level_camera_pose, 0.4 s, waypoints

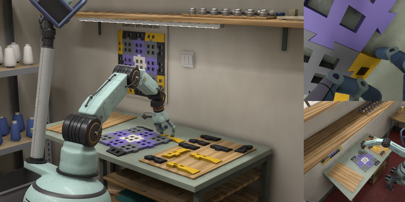R 62 734 2306, 18 97 16, 72 -23 65, 65, tips 0 29 103, 41 22 147, -40 22 147. Base. Camera 749, 0 23 97, 100 0 0
R515684826518597516572477565065t500500500i500500500m500500500 B500500500

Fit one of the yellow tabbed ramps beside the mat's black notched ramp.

R517677823518597516572476565065t500500499i500501500
